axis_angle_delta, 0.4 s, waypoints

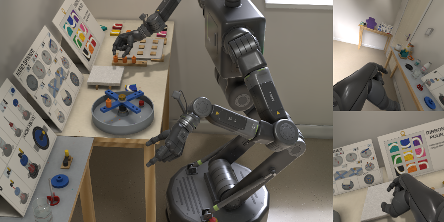R 433 -292 114, 48 59 -64, 78 -63 1, 19, tips 15 23 124, 15 71 125, 6 43 74, -10 41 66, -22 39 59. L 411 497 165, 82 -10 -57, -12 -99 0, 60, tips 15 4 124, 15 -98 125, 6 -43 75, -10 -40 66, -21 -39 60. Base. Camera 571 1677 1162, -15 -81 -57, -98 18 0

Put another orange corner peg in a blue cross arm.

right position: -10.8 -10.6 -4.8; rotation: 0.05 0.07 -1.00 5.5; thumb: 0.0 0.0 0.0; index: 0.0 0.0 0.0; middle: 0.0 0.0 0.0; ring: 0.0 0.0 0.0; little: 0.0 0.0 0.0
left position: 0.0 0.0 0.0; gripper: 6.0; index: 0.0 0.0 0.0; middle: 0.0 0.0 0.0; ring: 0.0 0.0 0.0; little: 0.0 0.0 0.0
base: 0.0 0.0 0.0
